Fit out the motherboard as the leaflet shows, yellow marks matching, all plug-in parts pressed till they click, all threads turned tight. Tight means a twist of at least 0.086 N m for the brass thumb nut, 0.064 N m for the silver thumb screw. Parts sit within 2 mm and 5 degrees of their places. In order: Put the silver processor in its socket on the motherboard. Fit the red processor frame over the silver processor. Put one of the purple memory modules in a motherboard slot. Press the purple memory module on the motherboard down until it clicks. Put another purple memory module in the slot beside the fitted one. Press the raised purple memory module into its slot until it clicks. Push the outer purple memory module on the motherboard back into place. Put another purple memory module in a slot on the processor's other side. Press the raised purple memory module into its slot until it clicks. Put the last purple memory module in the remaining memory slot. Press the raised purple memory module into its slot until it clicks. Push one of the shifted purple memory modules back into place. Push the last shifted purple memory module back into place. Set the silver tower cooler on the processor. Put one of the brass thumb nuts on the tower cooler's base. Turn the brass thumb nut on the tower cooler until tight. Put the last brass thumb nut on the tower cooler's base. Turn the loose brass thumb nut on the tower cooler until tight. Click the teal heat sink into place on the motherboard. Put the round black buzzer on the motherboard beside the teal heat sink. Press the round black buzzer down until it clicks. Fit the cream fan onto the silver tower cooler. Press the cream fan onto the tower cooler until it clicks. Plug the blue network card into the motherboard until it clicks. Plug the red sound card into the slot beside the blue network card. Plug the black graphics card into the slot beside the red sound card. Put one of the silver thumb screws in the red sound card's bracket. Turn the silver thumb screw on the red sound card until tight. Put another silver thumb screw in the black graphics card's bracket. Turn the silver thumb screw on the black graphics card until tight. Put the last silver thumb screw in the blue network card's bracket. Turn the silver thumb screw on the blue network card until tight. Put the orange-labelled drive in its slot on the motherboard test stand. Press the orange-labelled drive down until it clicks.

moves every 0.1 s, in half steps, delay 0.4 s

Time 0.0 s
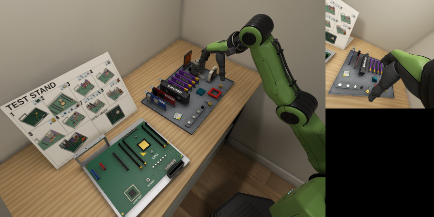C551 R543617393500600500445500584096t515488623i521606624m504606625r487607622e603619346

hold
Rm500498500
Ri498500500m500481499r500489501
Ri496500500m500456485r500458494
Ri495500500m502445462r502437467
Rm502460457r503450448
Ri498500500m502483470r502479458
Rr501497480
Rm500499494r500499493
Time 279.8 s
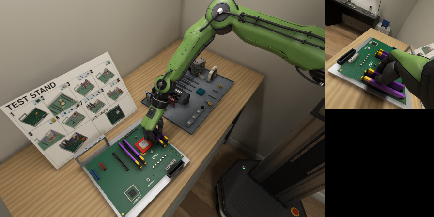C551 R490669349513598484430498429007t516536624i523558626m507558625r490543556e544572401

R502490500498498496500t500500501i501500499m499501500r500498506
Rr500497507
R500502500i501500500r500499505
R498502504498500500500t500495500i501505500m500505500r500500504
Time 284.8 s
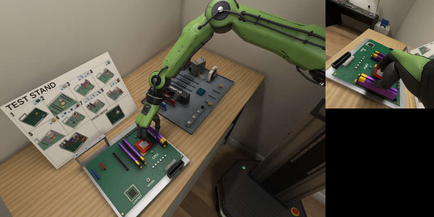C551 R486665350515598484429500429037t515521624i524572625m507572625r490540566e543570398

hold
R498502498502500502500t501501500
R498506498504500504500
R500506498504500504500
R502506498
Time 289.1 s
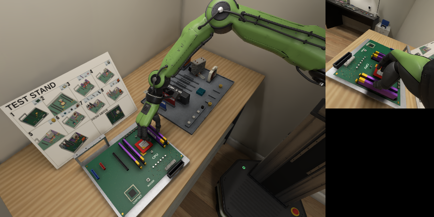C551 R486665350517597483430500429039t514518625i524572625m507572625r490540566e543570399

R500506498502502502500t499505500
Rt499506499
Rt499507499
Rt499508499
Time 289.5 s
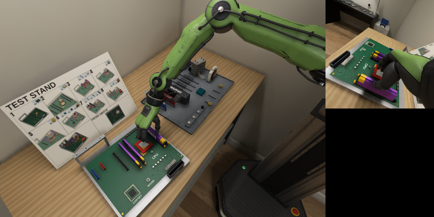C551 R485666349512598487429500429039t516518624i524572625m507572625r490540566e542569397

Rt499509499
Rt499510499
R504506504496500500500t499511499
R506504506494498498500
R508504508494498496500t499511499
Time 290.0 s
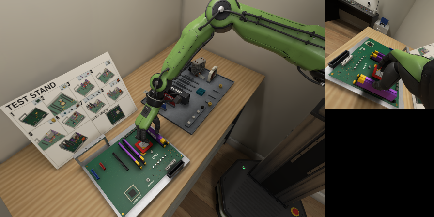C551 R485666349512599488429500430040t515517624i524572625m507572625r490540566e541569396

R508504508494500494500t499510499
R508502508492500496500
R508502508494500496500
R506502506494500498500t499504499
R504502504496498498500t499502500
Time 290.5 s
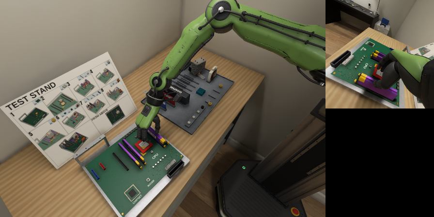C551 R486666350514598486429500429036t515522624i524572625m507572625r490540566e542569397

Rt499499500
R502500500t499498500
Rt499496501
Rt500496501
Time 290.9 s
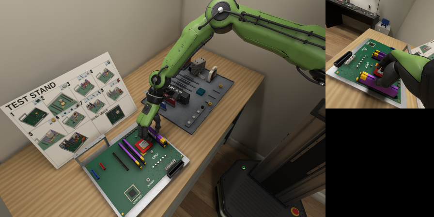C551 R487666351517597483429500429030t515528624i524572625m507572625r490540566e543571399

Rt500495501
Rt500494500
Rt500494500
hold
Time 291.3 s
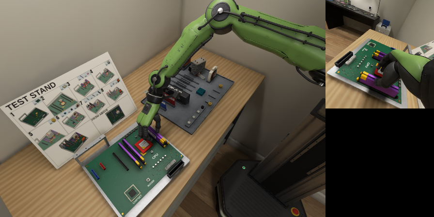C551 R487666351518597482430500428030t515527624i524572625m507572625r490540566e543571399

Rt500496501
hold
Rt500497501
hold
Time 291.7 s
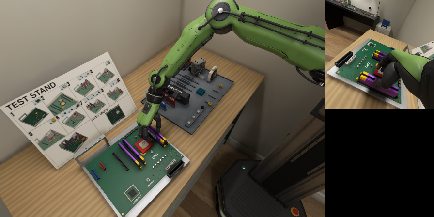C551 R487666351518597482430500428034t515523624i524572625m507572625r490540566e543571399

hold
hold
R502500500t500499500
R502498500
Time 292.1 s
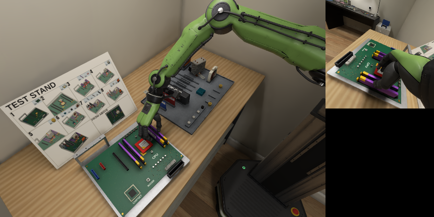C551 R487666351518597482430500428037t515520625i524572625m507572625r490540566e543571400

R500496500498500498500
R500492500496500496500t500501500
R498490498496500496500
R498490498t500502500
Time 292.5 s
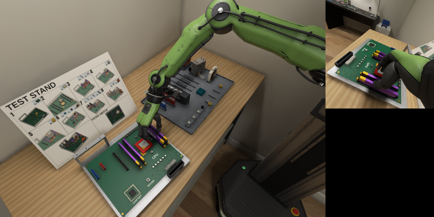C551 R487665351518597482430500429037t515520625i524572625m507572625r490540566e543571399

R494492494500500502500
R491494488504500504500
R489500483508502508500
R489504483510502510500
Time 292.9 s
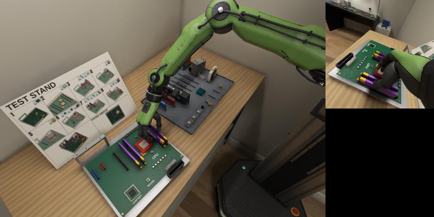C551 R487664351520596480430500429037t515520625i524572625m507572625r490540566e543571400

R492508490510502508500
R498510496508502506500
R500508498506500504500
R500506500504500504500
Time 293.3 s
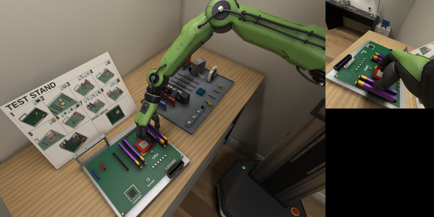C551 R486663349517597483430500429036t515521625i524572625m507572625r490540566e542569398

R500504500
R500504500502502502500
R500504498
R500504498502500502500
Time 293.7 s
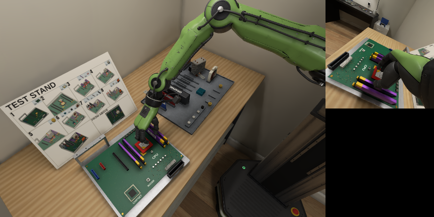C551 R484665348512599488429501430036t515521625i524572625m507572625r490540566e541568395

R498504498502500502500
R498504498t500502499
Rt500503499
Rt500504499
